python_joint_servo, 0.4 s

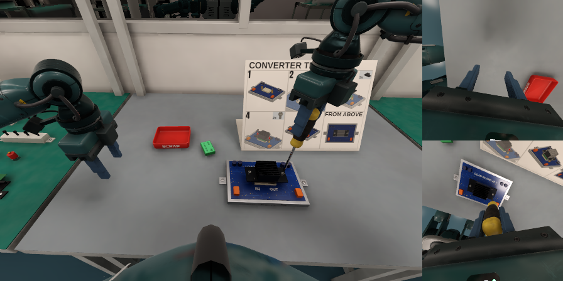R joints 128 47 -112 110 -64 89 25, 407 -202 1016, -1 0 -100, 54 -84 0, 29. L joints 79 61 -69 121 -89 101 -34, 384 250 918, 0 -1 -100, 100 -4 0, 56. Torso joints 316. Base. Head 0 43. Camera 112 0 1249, 73 0 -68, 0 -100 0
right.servo_j([2.236, 0.828, -1.958, 1.921, -1.116, 1.547, 0.432])
right.gripper.move(0.029)
left.servo_j([1.371, 1.068, -1.213, 2.109, -1.559, 1.768, -0.588])
left.gripper.move(0.056)
torso.move(0.316)
base.move(0.000, 0.000, 0.000)
head.move(0.000, 0.750)

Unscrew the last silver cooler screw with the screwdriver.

right.servo_j([2.331, 0.802, -2.081, 1.924, -1.072, 1.480, 1.356])
right.gripper.move(0.000)
left.servo_j([1.370, 1.069, -1.213, 2.109, -1.560, 1.766, -0.589])
